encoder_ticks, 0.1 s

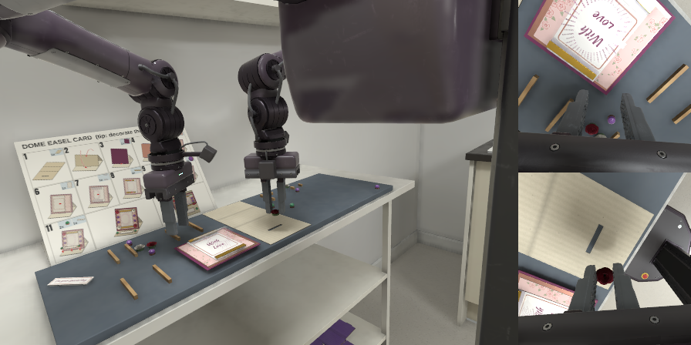R joints 89 22 -110 114 -72 -9 58, 353 -51 978, 0 0 -100, -85 -53 0, 18. L joints 87 36 -106 102 -73 -6 10, 446 139 979, 0 0 -100, -57 82 0, 36. Torso joints 865. Base. Camera -128 386 1221, 75 -62 -24, -65 -75 -8
3058,2304,802,3343,1226,1944,2711,18,3043,2455,840,3208,1215,1982,2164,36,865,0,0,2048

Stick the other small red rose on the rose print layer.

3063,2181,800,3278,1238,1967,2998,15,3034,2451,856,3092,1218,2008,2239,27,866,0,0,2048
